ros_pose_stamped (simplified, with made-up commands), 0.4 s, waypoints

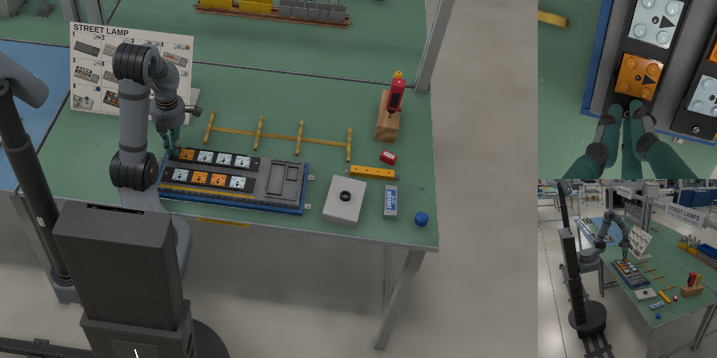R 470 42 67, 0 -1 -100, -53 -85 1, 12. Base. Camera -784 -386 1453, 65 6 -76, 13 -99 3
pose: {position: {x: 0.4700, y: 0.0420, z: 0.0666}, orientation: {x: 0.961, y: -0.278, z: 0.000, w: 0.004}}
gripper: {position: 0.0119}
base: {forward: 0.0000, left: 0.0000, turn_left: 0.000}

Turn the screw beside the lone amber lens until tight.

pose: {position: {x: 0.4698, y: 0.0424, z: 0.0671}, orientation: {x: 0.960, y: -0.279, z: 0.001, w: 0.003}}
gripper: {position: 0.0000}
base: {forward: 0.0000, left: -0.0003, turn_left: 0.000}
